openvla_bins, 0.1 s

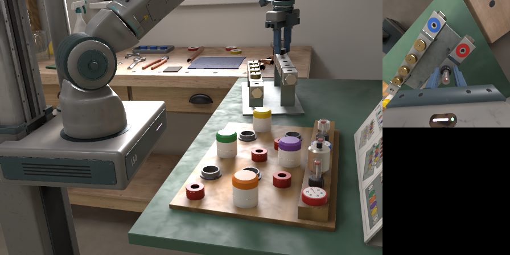R 291 -251 1309, 6 93 37, 78 -27 56, 33. Base. Camera 397, -6 -93 -36

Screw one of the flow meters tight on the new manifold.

128 129 128 128 127 128 77 128 128 128
